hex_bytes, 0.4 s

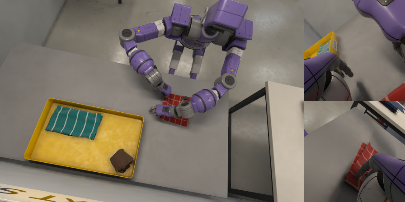R 188 1048 467, -14 99 2, 98 14 -17, 58, tips 15 -3 124, 15 96 125, 6 43 74, -10 40 66. L 163 1048 333, -14 99 3, 98 14 -17, 58, tips 15 3 125, 15 -96 125, 7 -44 74, -10 -41 66. Base. Camera 1882, 11 93 36, 99 -12 0

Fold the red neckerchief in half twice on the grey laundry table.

7E27DC5727A683898366F80080080080080080080080080080080080083991E52C7A77E06AF64A800800800800800800800800800800800800800800800
